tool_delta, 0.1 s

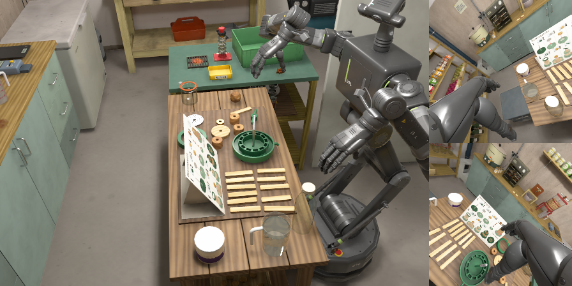R 186 779 1302, 0 100 0, -95 0 -30, 96, tips 15 -12 123, 21 106 124, 4 106 125, -13 107 122, -28 104 102. L 344 811 833, 0 100 0, 95 0 30, 96, tips 15 12 123, 21 -106 124, 4 -106 125, -13 -107 122, -28 -104 102. Base. Camera 1286, -2 66 75, 100 4 0

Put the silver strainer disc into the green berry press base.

R501500500500500500500 L500500500 B499465506
